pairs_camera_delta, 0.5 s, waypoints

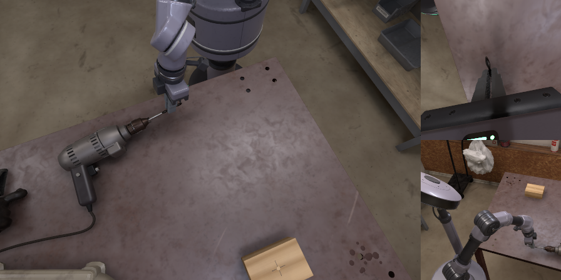R -122 -101 704, -17 43 89, 50 82 -30, 6. Camera 683, -1 -34 -94

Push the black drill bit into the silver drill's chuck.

position x=-6 y=+3 z=-1 grip=-6
